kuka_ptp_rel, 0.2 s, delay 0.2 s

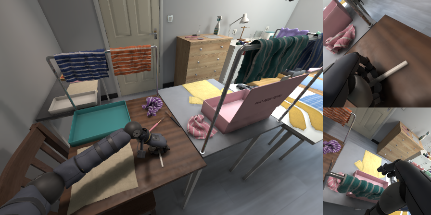R joints 157 54 -103 73 -77 106 -161, 433 -389 1390, 0 0 -100, 100 0 0, 96, tips 15 -12 123, 21 106 124, 4 106 125, -13 107 122, -28 104 102. L joints 49 18 -65 88 68 -64 -29, 481 -57 776, 0 0 -100, -8 100 0, 3, tips 17 -33 106, 19 -59 107, 6 -44 64, -10 -41 58, -21 -41 53. Torso joints 649. Base. Head -9 40. Camera 134 -14 1371, 76 -12 -64, -16 -99 0

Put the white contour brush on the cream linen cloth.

L: PTP_REL {A1 0.57, A2 0.09, A3 0.32, A4 0.64, A5 0.27, A6 -0.77, A7 0.61}
L: GRIP(0.2)
L: SET_thumb({thumb_x 0.9, thumb_y -1.6, thumb_z 0.1})
L: SET_ring({ring_x 0.2, ring_y -1.6, ring_z -1.5})
